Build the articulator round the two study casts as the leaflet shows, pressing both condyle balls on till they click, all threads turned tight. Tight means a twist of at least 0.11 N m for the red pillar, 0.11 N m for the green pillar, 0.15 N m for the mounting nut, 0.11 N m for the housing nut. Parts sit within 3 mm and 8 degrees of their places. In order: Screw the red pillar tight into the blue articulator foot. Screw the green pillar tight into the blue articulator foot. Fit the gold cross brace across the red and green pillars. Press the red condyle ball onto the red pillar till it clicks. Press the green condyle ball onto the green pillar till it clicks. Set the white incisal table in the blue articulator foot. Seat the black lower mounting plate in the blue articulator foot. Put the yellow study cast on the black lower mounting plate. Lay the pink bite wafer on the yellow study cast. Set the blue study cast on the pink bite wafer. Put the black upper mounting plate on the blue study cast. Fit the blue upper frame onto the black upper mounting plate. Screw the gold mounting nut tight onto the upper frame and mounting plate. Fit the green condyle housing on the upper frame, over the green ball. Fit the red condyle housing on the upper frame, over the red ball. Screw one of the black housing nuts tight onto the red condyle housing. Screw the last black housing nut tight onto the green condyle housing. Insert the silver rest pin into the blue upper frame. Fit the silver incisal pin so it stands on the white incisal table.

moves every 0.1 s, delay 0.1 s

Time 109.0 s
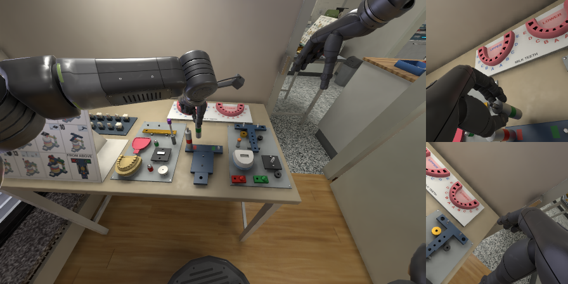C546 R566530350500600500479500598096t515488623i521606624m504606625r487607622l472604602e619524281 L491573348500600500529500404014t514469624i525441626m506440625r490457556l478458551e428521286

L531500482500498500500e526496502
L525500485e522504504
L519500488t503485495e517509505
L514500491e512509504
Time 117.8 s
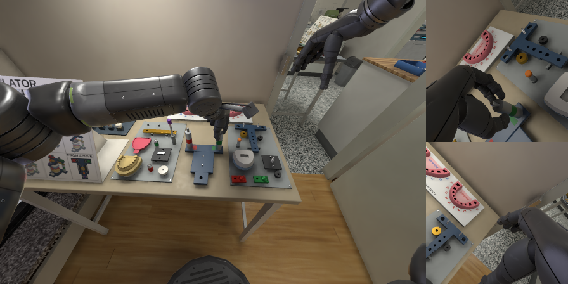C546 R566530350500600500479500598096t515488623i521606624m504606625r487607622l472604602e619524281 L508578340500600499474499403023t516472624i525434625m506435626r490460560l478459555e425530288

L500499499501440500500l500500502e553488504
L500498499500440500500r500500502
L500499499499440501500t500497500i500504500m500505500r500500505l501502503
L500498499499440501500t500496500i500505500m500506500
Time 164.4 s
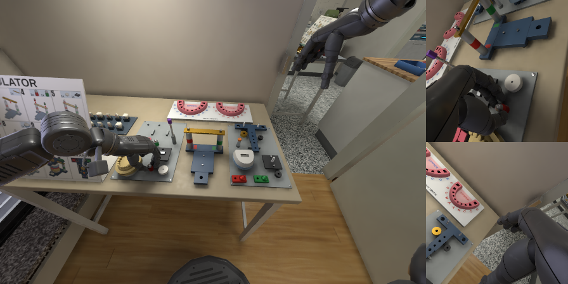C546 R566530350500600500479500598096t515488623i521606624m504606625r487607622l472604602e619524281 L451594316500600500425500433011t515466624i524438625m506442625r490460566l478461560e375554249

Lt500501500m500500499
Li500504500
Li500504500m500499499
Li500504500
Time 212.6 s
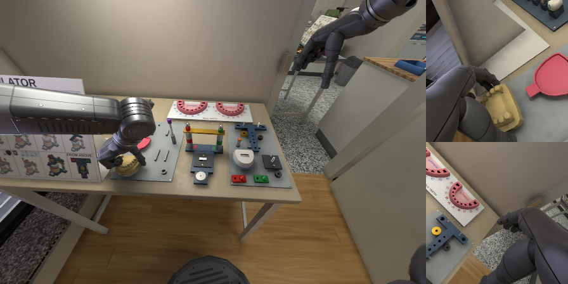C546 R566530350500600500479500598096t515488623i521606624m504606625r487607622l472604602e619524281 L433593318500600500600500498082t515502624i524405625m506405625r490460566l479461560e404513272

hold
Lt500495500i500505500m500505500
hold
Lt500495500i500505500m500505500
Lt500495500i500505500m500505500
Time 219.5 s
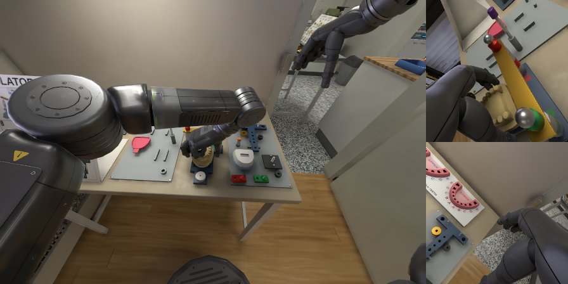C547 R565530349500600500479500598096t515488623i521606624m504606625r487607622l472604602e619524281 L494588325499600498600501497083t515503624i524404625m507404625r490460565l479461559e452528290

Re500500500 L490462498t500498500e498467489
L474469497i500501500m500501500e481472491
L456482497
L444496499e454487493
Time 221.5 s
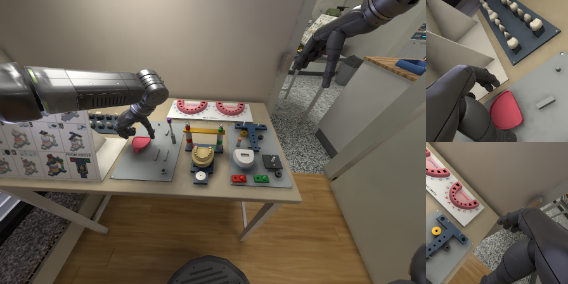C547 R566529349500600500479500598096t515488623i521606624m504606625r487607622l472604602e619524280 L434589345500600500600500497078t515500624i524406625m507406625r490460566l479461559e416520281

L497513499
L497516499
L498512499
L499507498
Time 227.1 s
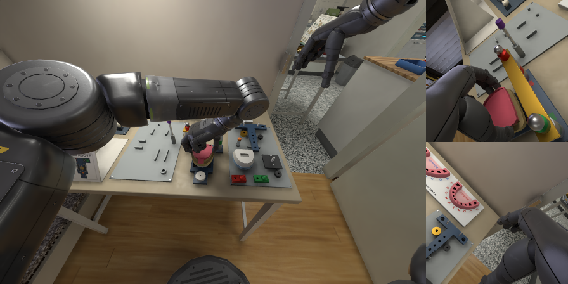C547 R565530349500600500479500598096t515488623i521606624m504606625r487607622l472604602e619523281 L494583326499600502600501497061t515491624i524415626m507415625r489458556l478458551e452524289

L499499499
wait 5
Lt501492500i500505500m500504500
Lt500499500i500501500m500501500
Lt500501500i500499500m500499500
Lt500501500i500498500m500498500
Lt500502500i500497500m500497500
Lt500502500i500497500m500497500
Lt500505500i500496500m500495500r500501502l500501501
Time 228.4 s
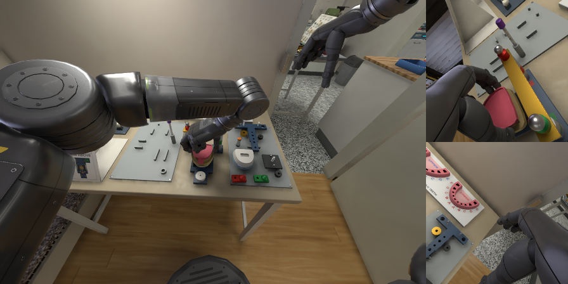C547 R565529349500600500479500598096t515488623i521606624m504606625r487607622l472604602e619523281 L494583326499600501600501497066t515494624i524412626m507413625r489458556l478458551e451524289

Lt500504500r500502506l500500503
Ll500501504
Ll501503504
Lr500500502l501502504
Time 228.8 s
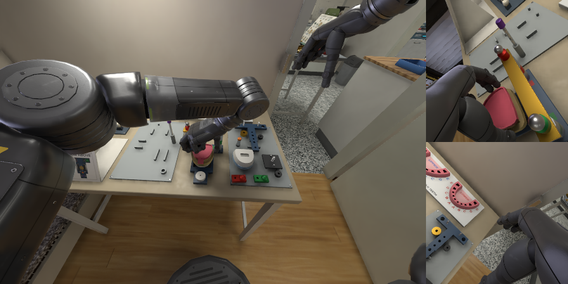C547 R565529349500600500479500598096t515488623i521606624m504606625r487607622l472604602e619523281 L494583326499600501600501497074t515498625i524409626m507408625r490460561l478459555e452524289

Lr501500502l501501504
hold
Lr500500502
Lr500500502
L499498499
L498491499500501500500
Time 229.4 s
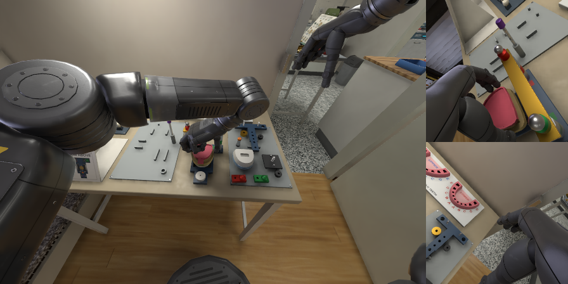C547 R565529349500600500479500598096t515488623i521606624m504606625r487607622l472604602e619523281 L494583326499600501600501497074t515498624i524409626m507408625r490460565l479461559e452524289

L496482497500504500500r500500501e498486496
L486477492500509500500
L475477486500514500500
L464480482500517500500e455475488
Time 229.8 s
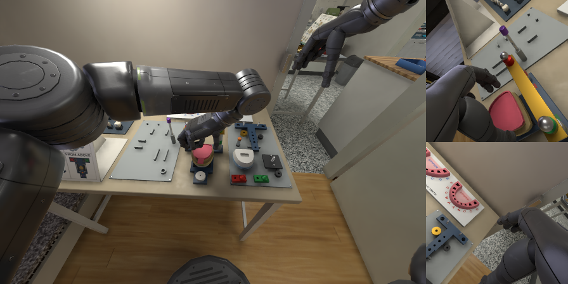C547 R565529349500600500479500598096t515488623i521606624m504606625r487607622l472604602e619523280 L492577325499600501600501491074t515498624i524409626m507408625r490460566l479461559e449519287

L458483479500519500500e454464479
L456484478500520500500e455454468
L456484477499519500500e456458464
L457485477499519500500e452474466
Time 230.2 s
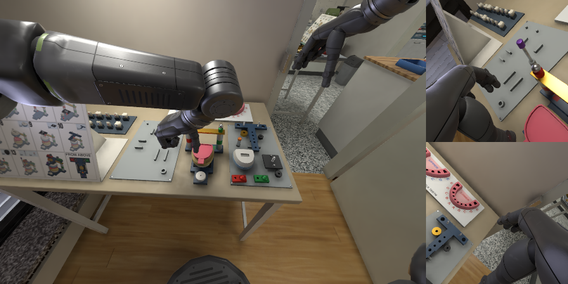C547 R565529349500600500479500598096t515488623i521606624m504606625r487607622l472604602e619523280 L477571318500600502594501466074t515498624i524409626m507408625r490460566l479461559e431506279

L456485477499519500500
L455485478499520500500
L455485478499520500500
L456485477500520500500
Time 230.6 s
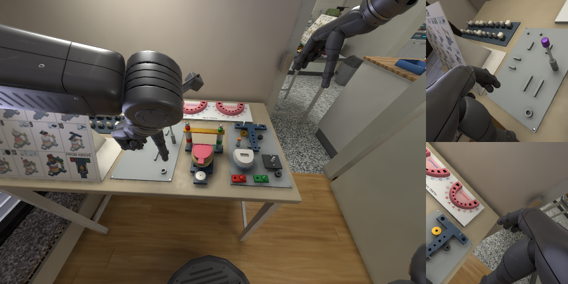C547 R566530349500600500479500598096t515488623i521606624m504606625r487607622l472604602e619523281 L463566310500600501584500446074t515498624i524409626m507408625r490460566l479461559e410499266

L457485477500519501500
L457484477500519501500e449515448
L457485478499519500500e451525447
L458486479499519500500e454533447
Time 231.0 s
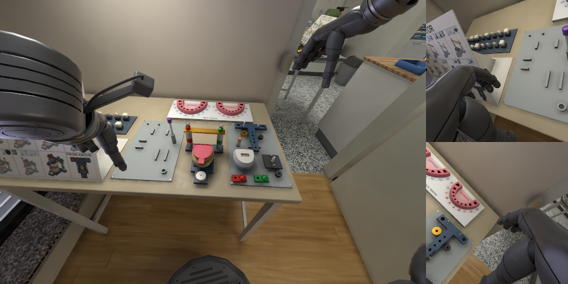C547 R566530349500600500479500598096t515488623i521606624m504606625r487607622l472604602e619524281 L444559300500600501564501423074t515498624i524409626m507408625r490460566l479461559e388503247

L459487480500518500500
L465488482500515501500
L472490485500512501500
L483494491500508501500
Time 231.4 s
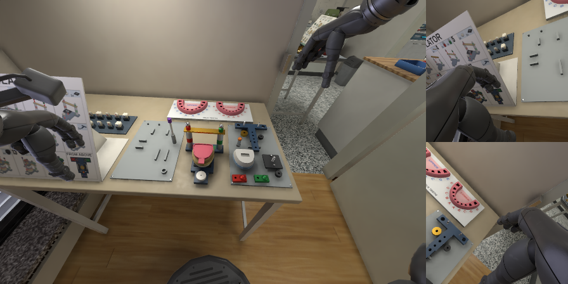C547 R566529350500600500479500598096t515488623i521606624m504606625r487607622l472604602e619524281 L430555293501600501546500411074t515498624i524409626m507408625r490460566l479461559e373517227

L493497496
hold
hold
hold
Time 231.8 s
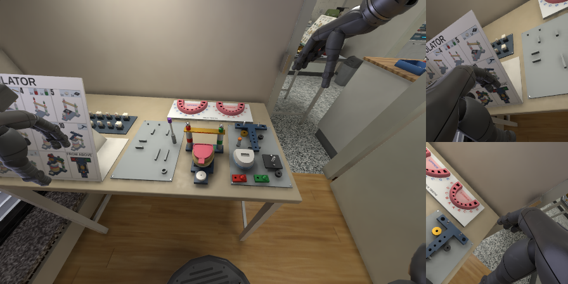C547 R566529350500600500479500598096t515488623i521606624m504606625r487607622l472604602e619524281 L424553290500600501537501407074t515498624i524409626m507408625r490460566l479461559e370521221

B500500499
B498504491
B495511474
B492517457
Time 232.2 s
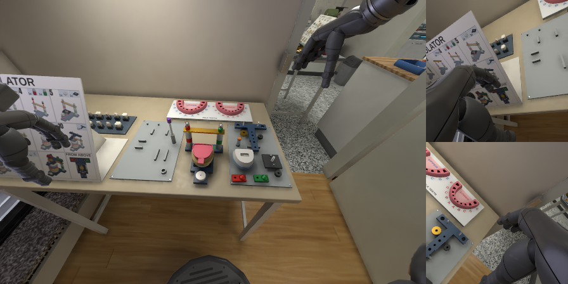C547 R566530350500600499479501598096t515488623i521606624m504606625r487607622l472604602e619523281 L424553290500600500537500407074t515498624i524409626m507408625r490460566l479461559e370521221

B490522446
B489524443
B491521449
B493515462
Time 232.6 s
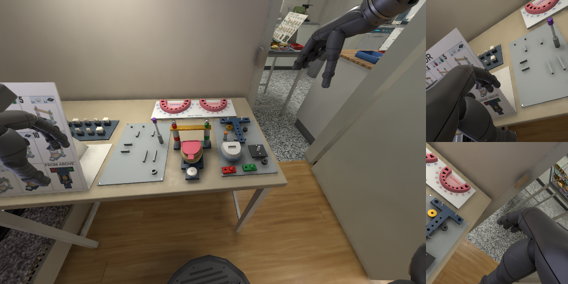C547 R566529349500600500479500598096t515488623i521606624m504606625r487607622l472604602e619524281 L424553290500600501537501407074t515498624i524409626m507408625r490460566l479461559e370521221

B496508480
hold
hold
hold
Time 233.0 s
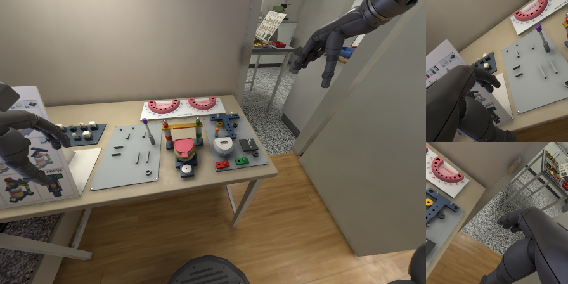C546 R566529350500600500479500598096t515488623i521606624m504606625r487607622l472604602e620524281 L424553291500600501537501407074t515498624i524409626m507408625r490460566l479461559e371521222

hold
hold
hold
R499499499
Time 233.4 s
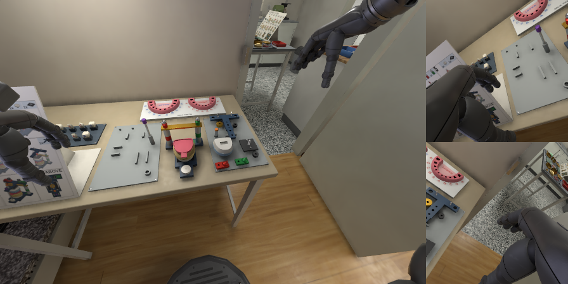C547 R566530350500600500479500598096t515488623i521606624m504606625r487607622l472604602e619524281 L424553290500600500537501407074t515498624i524409626m507408625r490460566l479461559e370521221

R497501498499499501500
R493502498499497503500
R489503497498496504500
R485504496498495506500
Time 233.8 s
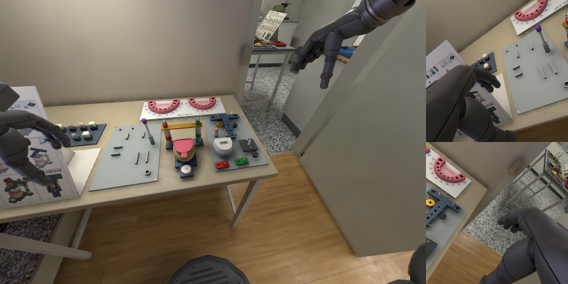C547 R564530349498600499478501597096t515488623i521606624m504606625r487607622l472604602e619524281 L424553290500600501537501407074t515498624i524409626m507408625r490460566l479461559e370521221

R481505495497494507500
R479505494496493509500e500500500
R476506492495492510500
R473505490494492512500
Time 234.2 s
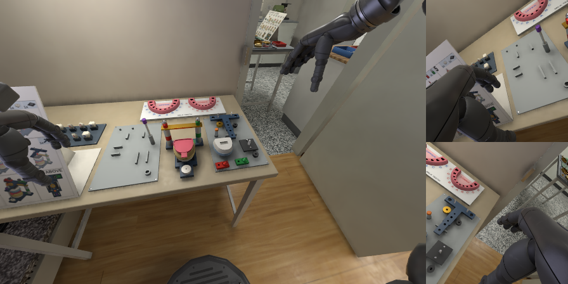C547 R557532348490599494470503595096t515488623i521606624m504606625r487607622l472604602e619525282 L424553290500600500537501407074t515498624i524409626m507408625r490460566l479461559e370521221

R469505488493491514500
R467504487492491516500e499504503
R465502485492491518500e501503500
R465499484491491519500e499504503
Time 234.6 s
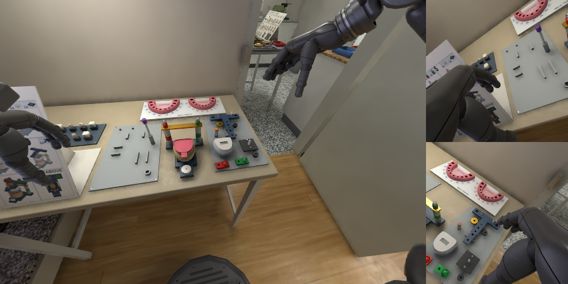C547 R545535343474595482458505591096t515488623i521606624m504606625r487607622l472604602e619526283 L424553290500600500537501407074t515498624i524409626m507408625r490460566l479461559e370521221

R465496482489492521500e500507503
R465493482487493523500e499507504
R465489483486494525500e500508503
R467486484485495526500e499508504
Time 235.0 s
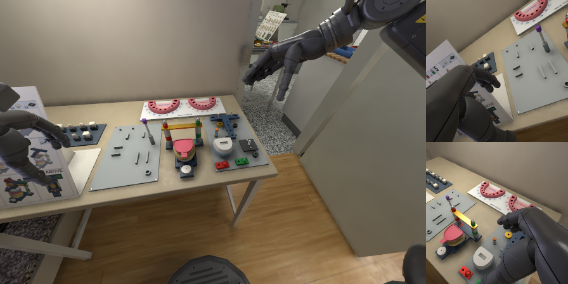C547 R532534337455583468448505585096t515488623i521606624m504606625r487607622l472604602e618528284 L424553290500600501537501407074t515498624i524409626m507408625r490460566l479461559e370521221

R470482486483497526500e499506503
R473478489481498527500e500507502
R476475494479501528500e499509504
R481474501476503528500e500509504
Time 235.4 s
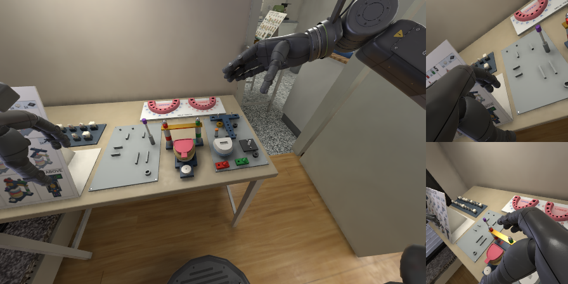C547 R517526330431550447441504580096t515488623i521606624m504606625r487607622l472604602e618531286 L424553290500600501537501407074t515498624i524409626m507408625r490460566l479461559e370521221

R485473507474505529500e499510504
R490476514472507528500e499511504
R495480522470509526500e499512504
R500485530467511525500e499512504
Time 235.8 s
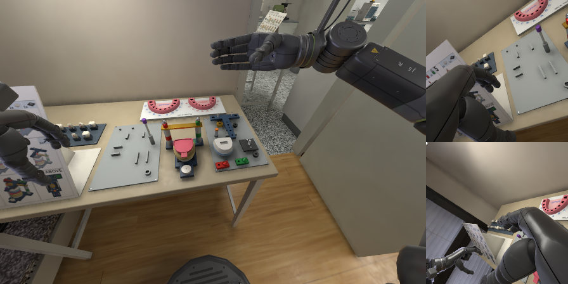C547 R510514332418501443443510582096t515488623i521606624m504606625r487607622l472604602e617534287 L424553290500600501537501407074t515498624i524409626m507408625r490460566l479461559e370521221

R504493537465513523500e499510503
R507504543463514521500e499511503
R510515547461515519500e498509503
R511528548458515516500e499512503
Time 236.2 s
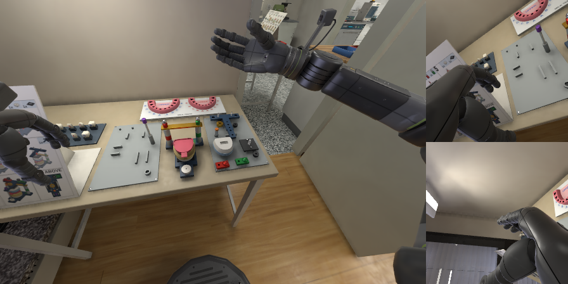C547 R511509348418453468451532581096t515488623i521606624m504606625r487607622l472604602e617538288 L424553290500600501537501407074t515498624i524409626m507408625r490460566l479461559e370521221

R511538547455515514500e499512503
R509547542449514514500e496510505
R504547534442512517500e495505505
R496540520438509521500e492501508
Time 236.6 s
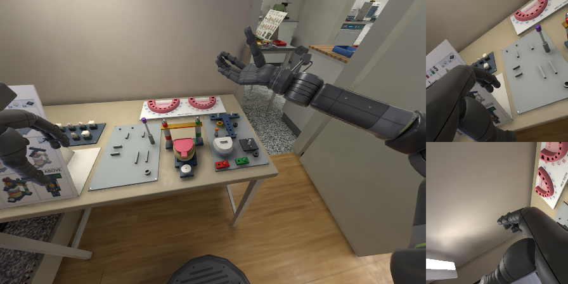C547 R515522369428434521455567559096t515488623i521606624m504606625r487607622l472604602e616543289 L424553290500600500537500407074t515498624i524409626m507408625r490460566l479461559e370521221

R489531506439507523500e490498510
R485521496444507523500e491495509
R486516489449507521500e490493509
R488514484452508519500e492492507
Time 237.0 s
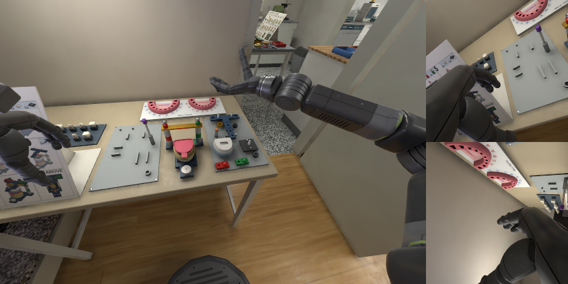C547 R513537376450458576437577502096t515488623i521606624m504606625r487607622l472604602e613543293 L424553290500600500537500407074t515498624i524409626m507408625r490460566l479461559e370521221

R492513481454510518500e493493506
R498511480457513516500
R505511481459516515500
R511507483462518514500
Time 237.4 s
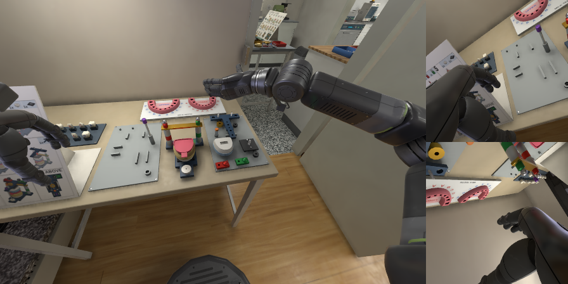C547 R510545370467503594419550470096t515488623i521606624m504606625r487607622l472604602e611540295 L424553290500600500537501407074t515498624i524409626m507408625r490460566l479461559e370521221

R516505484465520514500
R520502485467522514500
R521501485469522513500
R522499485471523512500
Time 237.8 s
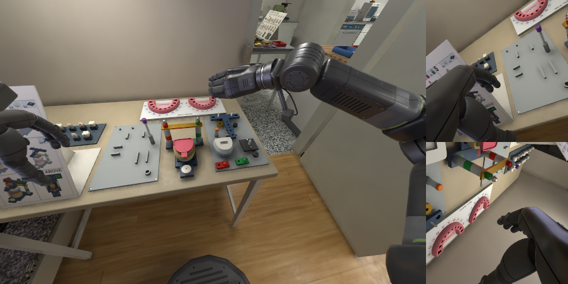C547 R517549363487545588405519477096t515488623i521606624m504606625r487607622l472604602e612538294 L424553290500600501537501407074t515498624i524409626m507408625r490460566l479461559e370521221

R521498484473523512500
R520497484475523511500
R518496483476523511500
R517496483478523510500e504500496
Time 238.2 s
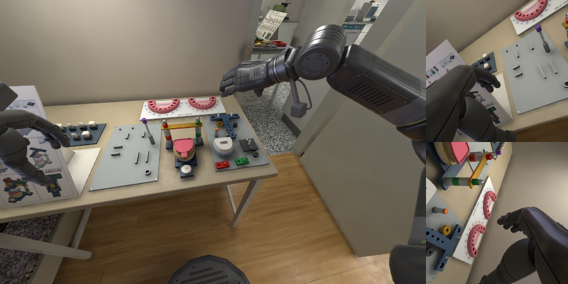C547 R525550357502574567400499504096t515488623i521606624m504606625r487607622l472604602e614536291 L424553290500600501537501407074t515498624i524409626m507408625r490460566l479461559e370521221

R516495483480522510500
R515495484481521509500
R514495485482520508500
R512494486484519507500
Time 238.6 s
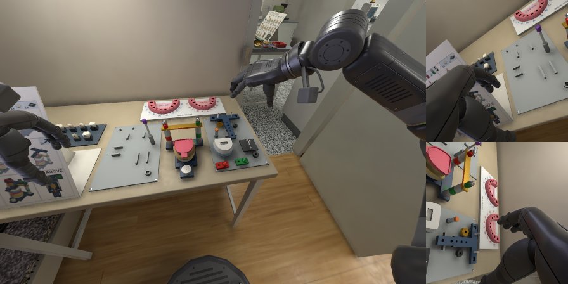C546 R532550350507591541407492535096t515488623i521606624m504606625r487607622l472604602e615536290 L424553290500600500537501407074t515498624i524409626m507408625r490460566l479461559e370521221

R511494486486518507500
R510494486488517506500
R510494487489516505500e502501498
R509495489490514505500
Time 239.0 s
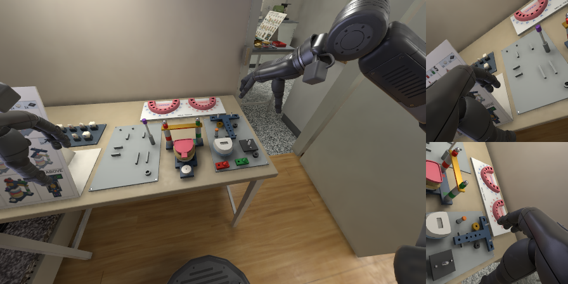C547 R537548344506598521419493558096t515488623i521606624m504606625r487607622l472604602e617534288 L424553290500600500537500407074t515498624i524409626m507408625r490460566l479461559e370521221

R507496491491512504500
R506495492492511503500
R505495492493510503500
R505497493495508503500
